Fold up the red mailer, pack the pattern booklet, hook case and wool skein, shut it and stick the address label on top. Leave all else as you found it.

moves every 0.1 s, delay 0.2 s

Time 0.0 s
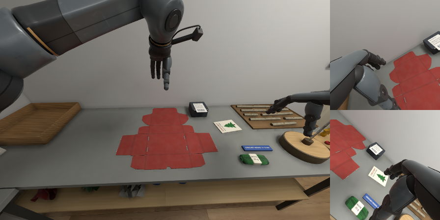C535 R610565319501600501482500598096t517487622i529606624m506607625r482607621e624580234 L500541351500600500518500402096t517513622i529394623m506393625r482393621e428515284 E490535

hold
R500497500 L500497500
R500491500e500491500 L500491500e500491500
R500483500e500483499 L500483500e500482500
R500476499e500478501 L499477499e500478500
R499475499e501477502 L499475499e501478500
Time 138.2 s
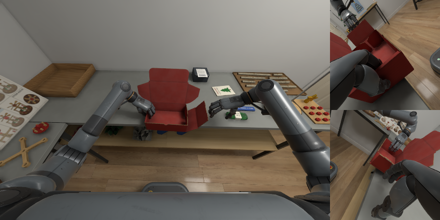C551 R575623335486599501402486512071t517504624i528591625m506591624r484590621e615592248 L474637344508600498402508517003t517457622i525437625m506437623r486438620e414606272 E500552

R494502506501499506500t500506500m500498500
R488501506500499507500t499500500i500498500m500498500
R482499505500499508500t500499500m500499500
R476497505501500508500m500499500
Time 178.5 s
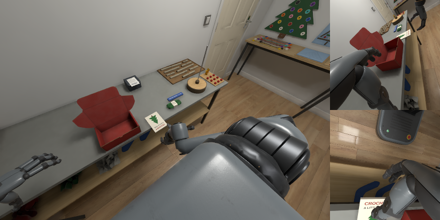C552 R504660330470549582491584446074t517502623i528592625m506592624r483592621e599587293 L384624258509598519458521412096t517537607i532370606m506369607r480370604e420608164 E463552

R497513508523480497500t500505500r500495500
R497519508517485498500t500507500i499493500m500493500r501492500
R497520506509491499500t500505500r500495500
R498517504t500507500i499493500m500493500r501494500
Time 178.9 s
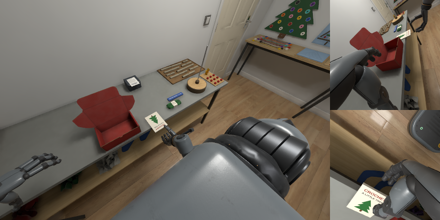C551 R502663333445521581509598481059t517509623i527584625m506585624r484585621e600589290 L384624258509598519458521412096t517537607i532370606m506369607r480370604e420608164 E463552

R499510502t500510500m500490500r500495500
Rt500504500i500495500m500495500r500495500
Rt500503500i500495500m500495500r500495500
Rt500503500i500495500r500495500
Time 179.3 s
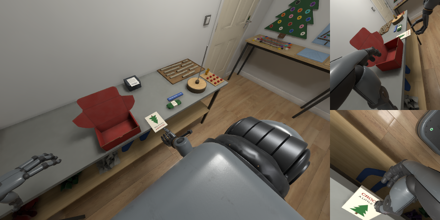C552 R501669334441517579510598486041t517518623i526577625m506575624r485577621e598593288 L384624258509598519458521412096t517537607i532370606m506369607r480370604e420608164 E463552

Rt499500500i500499500m500500501
Rt500505499i500497499m500499500
Rt500499500i500499500m500499500
Rt501504500i500497500
Rt500500501i500501500
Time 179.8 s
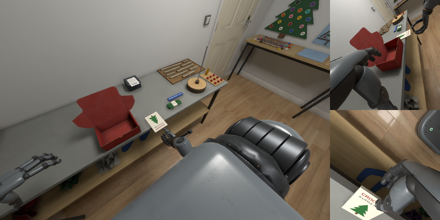C552 R501669334441518579510598486034t517521623i526572624m506573625r485572621e598593288 L384624258509598519458521412096t517537607i532370606m506369607r480370604e420608164 E463552

Ri500501500
Rt500499500
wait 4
R501500500
hold
hold
hold
R496501506
R491502513t500503500i500498500m500497500r500498500
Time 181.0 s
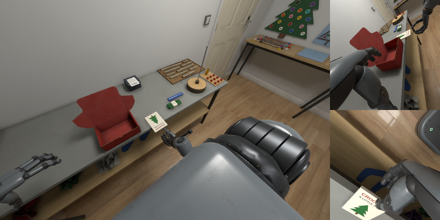C552 R501669334441518579510598486034t517522624i526572625m506572624r485572621e598592288 L384624258509598519458521412096t517537607i532370606m506369607r480370604e420608164 E463552

R486503520t500505500i500496500m500495500r500495500e489510507
R483503522i500496500m500495500
R488502517t500504500i500496500m500495500r500495500
R494501509t500504500i500496500m500495500r500495500
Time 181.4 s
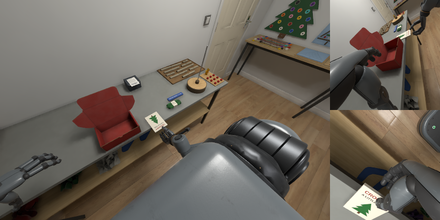C552 R497670339441517579510598486029t517524624i526570625m506569625r485570621e595595290 L384624258509598519458521412096t517537607i532370606m506369607r480370604e420608164 E463552

Rt500504500i500496500m500495500r500495500
Rt500504500i500495500m500495500r500495500
Rt500504500i500495500m500495500r500495500
Rt500504500i500495500m500495500r500495500
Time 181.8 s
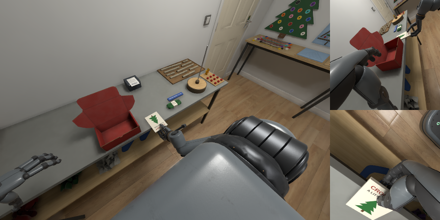C552 R494671344441518579510598486018t517529624i525565625m506563625r486563621e592597293 L384624258509598519458521412096t517537607i532370606m506369607r480370604e420608164 E463552

Rt500504500i500495500m500495500r500495500
R500499500t500504500i500495500m500495500r500495500
R500495500t500499500i500495500m500495500r500495500
R500488500i500495500m500500499r500500499
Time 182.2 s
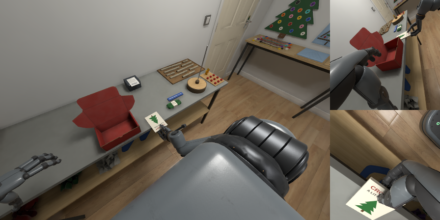C552 R494670344441518579510598486008t517533624i525559625m506557625r487557621e592597293 L384624258509598519458521412096t517537607i532370606m506369607r480370604e420608164 E463552

R500474501t500503499i500499499m500499499r500499500
R499459500t500511497i500497498m500498499
R499449500t501516495i500495497m500495498r500499500
R500445501t502518494i499492497m500494497r500497499
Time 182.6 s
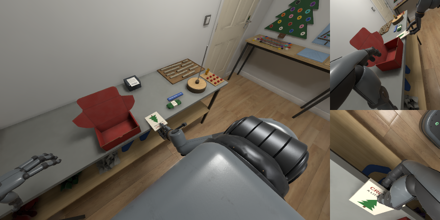C552 R494664344441518579510598486006t517532624i524554625m506555625r487555621e594593295 L384624258509598519458521412096t517537607i532370606m506369607r480370604e420608164 E463552

R499453501
R499467500501501500500t502516495
R500482501
Ri499491497
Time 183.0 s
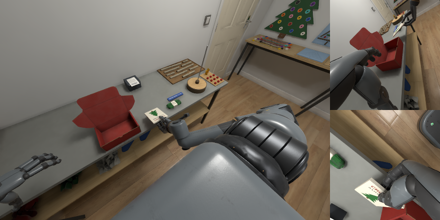C552 R494642344441518579511598485003t517535623i524555624m506554624r487553621e598580301 L384624258509598519458521412096t517537607i532370606m506369607r480370604e420608164 E463552

hold
hold
R496497501498505501500
R491494502495511502500e489521500
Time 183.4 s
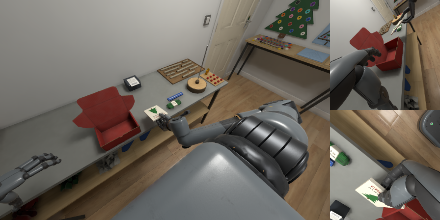C552 R494638344442518579511598486003t517535623i524555625m506554624r487553621e599578302 L384624258509598519458521412096t517537607i532370606m506369607r480370604e420608164 E463552

R486491503492518503500
R482489503490523504500
R479488503489524504500
R477487502488524504500
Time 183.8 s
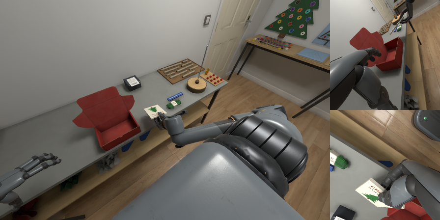C552 R491636345455522586505597478003t517535623i524555625m506554624r487553621e594586302 L383623258509598519458521412096t517537607i532370606m506369607r480370604e420608164 E463552

R469487495488525504500
R461487487489525504500
R456487483489524504500
R454486481489524504500
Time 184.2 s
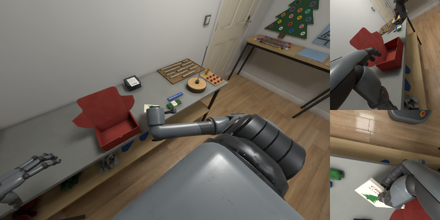C552 R482631345486537592487591461003t517535623i524555625m506554624r487553621e573603306 L383623258509598519458521412096t517537607i532370606m506369607r480370604e420607164 E463552

R455486480489524504500
R457487481490523504500
R458489482490522504500e448482517
R457489482489523504500e456465532
